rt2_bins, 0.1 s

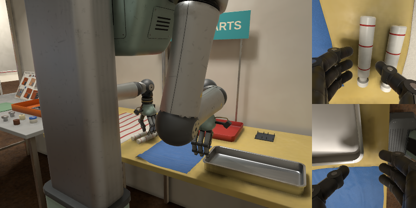R 337 -137 897, 0 -1 -100, -100 -3 0, 48, tips 0 -33 145, 23 32 147, 0 32 147, -23 32 147. L 475 238 858, -1 0 -100, 14 99 0, 36, tips 0 28 145, 23 -26 147, 0 -26 147, -23 -26 146. Base. Camera -428 -439 1281, 80 55 -24, 56 -83 -2

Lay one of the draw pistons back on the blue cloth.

0 128 128 128 128 128 128 157 128 128 128 128 128 128 128 128 128 128 128 128 128 128 121 128 128 128 182 128 128 128 128 128 128 128 128 128 128 128 128 128 128 128
